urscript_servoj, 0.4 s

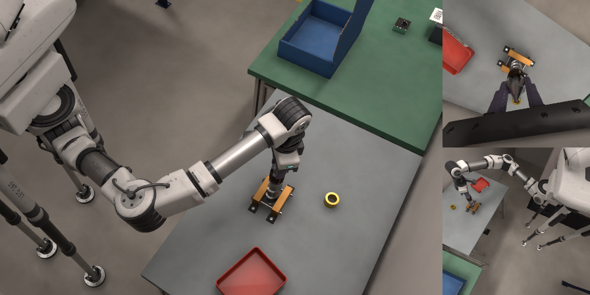R joints 26 102 -78 82 -79 104 -155, 778 158 1010, -2 0 -100, -56 83 1, 32. Torso joints 581. Base. Camera 867 -364 1932, -23 47 -85, 90 43 0
servoj([0.4500, 1.7826, -1.3643, 1.4285, -1.3727, 1.8121, -2.7119])
rq_move(181)
set_torso([0.581])
set_base([0.000, 0.000, 0.0000])

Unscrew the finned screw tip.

servoj([0.4497, 1.7824, -1.3658, 1.4278, -1.3746, 1.8103, -2.7094])
rq_move(144)
